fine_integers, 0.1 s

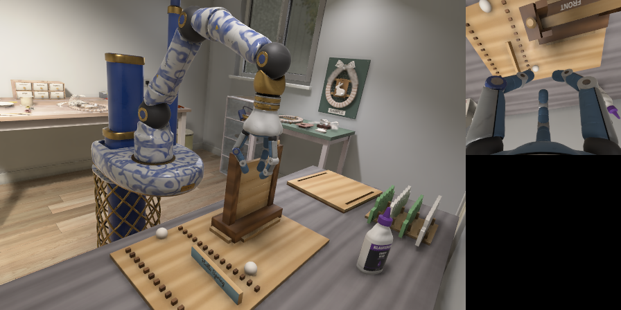R 546 -7 1047, -1 0 -100, 69 72 -1, 35, tips 0 -26 146, 22 13 146, -22 13 147. Base. Camera 908 -501 1277, -64 71 -31, 71 69 11
54561,-689,104722,-11679,-29098,65,3507,0,-2608,14619,2181,1268,14648,-2184,1278,14664,0,0,0

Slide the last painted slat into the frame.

55138,-4528,100626,-8398,-30279,168,3492,0,-2592,14615,2156,1226,14603,-2147,1233,14588,6,-7,-3
